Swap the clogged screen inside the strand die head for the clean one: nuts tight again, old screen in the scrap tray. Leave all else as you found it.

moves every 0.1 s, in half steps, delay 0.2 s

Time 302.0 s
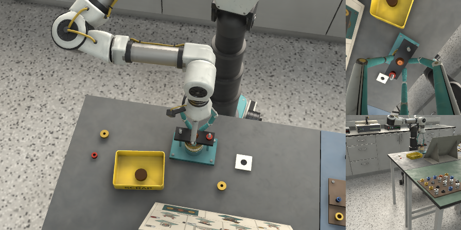C562 R515797392501600500518500598039t500462699i517512697m485513697e431720429

Rt500499500i501500500m499500500
Rt500498500i502500500m498500500
Rt500499500i503500500m497500500
Rt500498500m497501500
Rt500492500i515506501m485506501
Rt500490500i518508501m481507501
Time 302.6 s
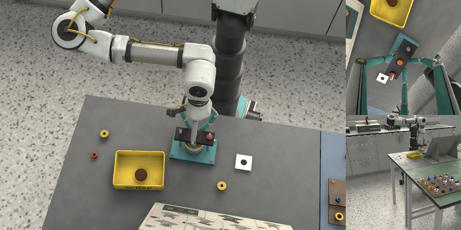C562 R514797392500600499518500598045t500459699i519514698m483514697e431721429

R504498501t500495500i514506501m484506501
Rt500501500i506502501m492502501
R504488501t500504500
R502472500t500505501
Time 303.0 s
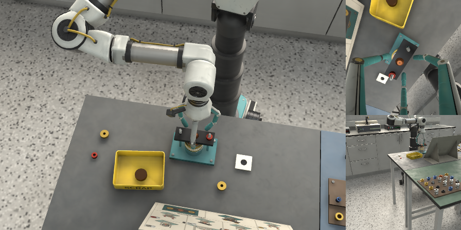C562 R514797392500600499518500598075t500451699i536521699m465521699e431721429

R502452500t500505500
R502436502
R492430501t500504500i495497500m505497500
R474432498t500508500i490494500m509495500
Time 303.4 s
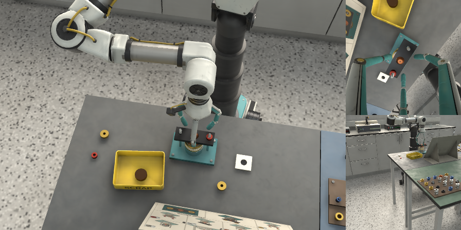C562 R514793392501600499518501598072t500457700i536521699m464521699e430718428

R444446496t500512500i490494500m510494500
R410462490t500512500i490494500m510494500
R384480490t500512500i496497500m508495500
R368494487t500505500i496498500m504498500
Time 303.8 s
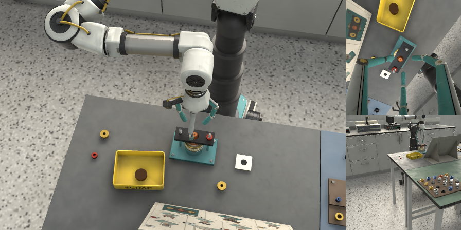C562 R509783391500600499518501598051t500467699i527516700m473516699e425712431

R362504486t500501500
R362512486t500508498i487493497m511494497
R364520487t500502500i498499500m501499500
R364526487t500507499i492495498m508495498
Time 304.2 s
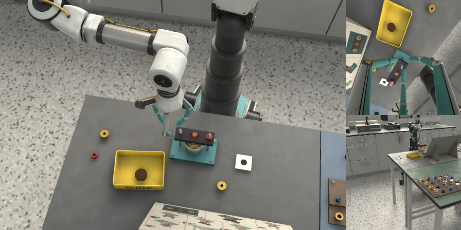C562 R489782389501600499518500598038t500474699i522513699m478513699e414706445

R366532487t500497501i505503502m495503502
R366538487
R368544487t500496501
R371552486i502501500
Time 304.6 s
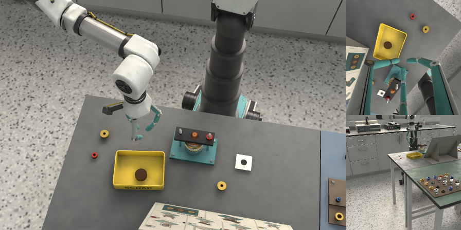C562 R467787387501600500518500598027t500479699i517510699m483510699e408704458

R376560487
R380570487
R392582489e499510520
R406594492e502516511
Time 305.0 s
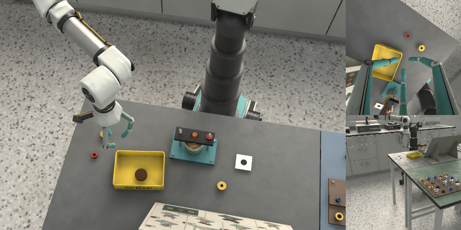C562 R447795385501600500518500598034t500477700i520512699m480512700e406704465

R430594494
R454584496
R478564500
R490538500
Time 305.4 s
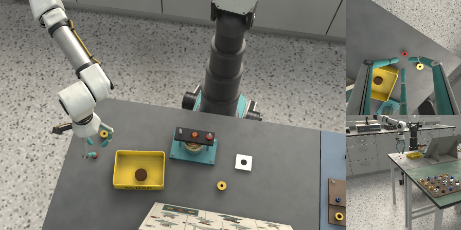C562 R432810383501600500518500598034t500477700i520512699m480512700e406707466

hold
hold
hold
hold
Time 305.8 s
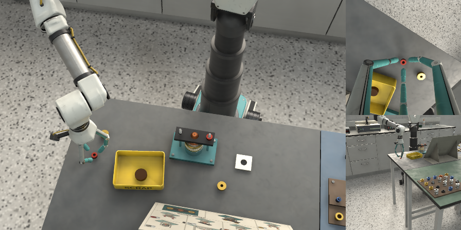C562 R430817383501600500518500598034t500477700i520512699m480512700e407709465

R506504501
R506508503
R506514503
R504516503
R504516501
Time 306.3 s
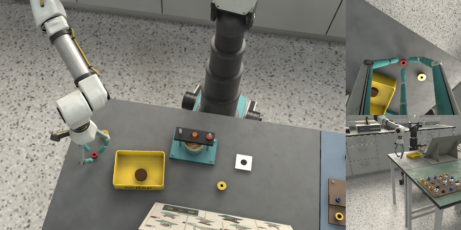C562 R430818383500600499518500598034t500477700i520512699m480512700e407709465

R502514500
hold
hold
R502500502
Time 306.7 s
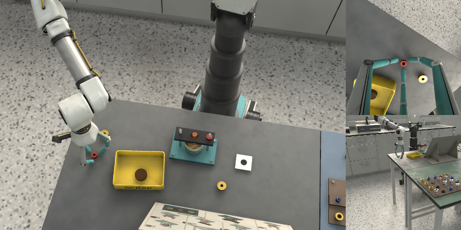C562 R430820383500600499518500598034t500477700i520512699m480512700e408710464

Rt500505500i496498500m505497500
hold
Rt500505500i496498500
Rt500505500i496498500m504497500
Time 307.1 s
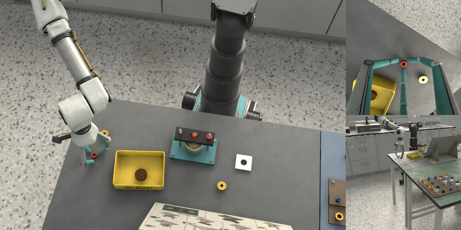C562 R430821383501600499518500598027t500481700i518510699m483510700e408710464

Rt500505500i496498500m504497500
Rt500505500i496498500m504497500
Rt500505500i496498500m504498500
Rt500501500i500499500m501500500
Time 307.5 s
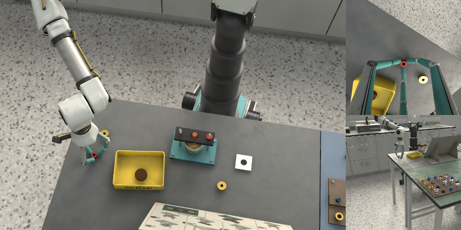C562 R430821383500600499518501598018t500486700i514509699m486508700e408710464

Rt500505498i494496498m507496498
Rt500509496i488492495m513493495
Rt500513495i484491493m516490493
Rt500511496
Ri485491494
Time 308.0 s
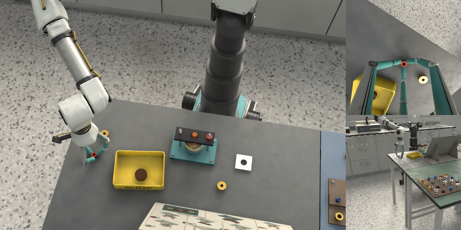C562 R430821383500600499518500598015t500488699i513508699m488507699e408711464

R502492502m515492494
R502482502
R508454501
R518420503
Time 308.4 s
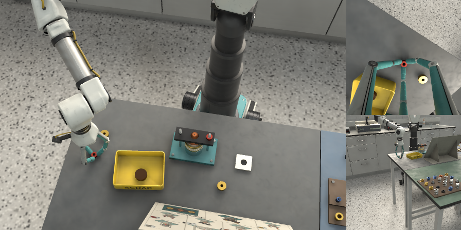C562 R430820383500600500518500598015t500488699i513508699m488507699e408710465

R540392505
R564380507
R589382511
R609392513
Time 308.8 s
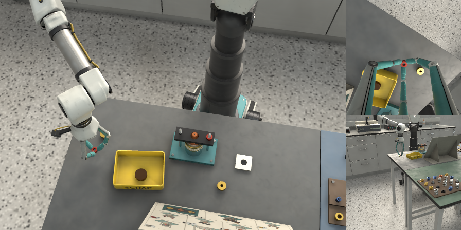C562 R435806383500600499518501598015t500488699i513507699m488507699e406705467

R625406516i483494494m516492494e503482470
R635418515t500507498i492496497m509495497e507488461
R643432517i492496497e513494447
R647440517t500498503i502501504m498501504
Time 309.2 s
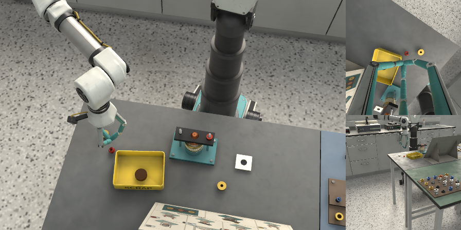C562 R453791385500600499518501598000t500495697i505503696m495503696e406702463

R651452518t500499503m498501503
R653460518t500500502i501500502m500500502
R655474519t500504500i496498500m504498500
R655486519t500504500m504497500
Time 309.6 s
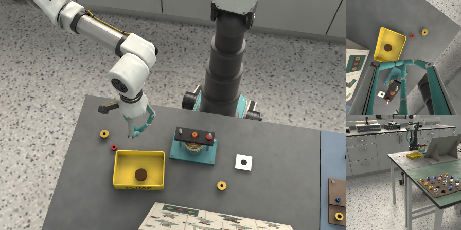C562 R476783388500600499518501598002t500494700i507504700m494504699e410704451

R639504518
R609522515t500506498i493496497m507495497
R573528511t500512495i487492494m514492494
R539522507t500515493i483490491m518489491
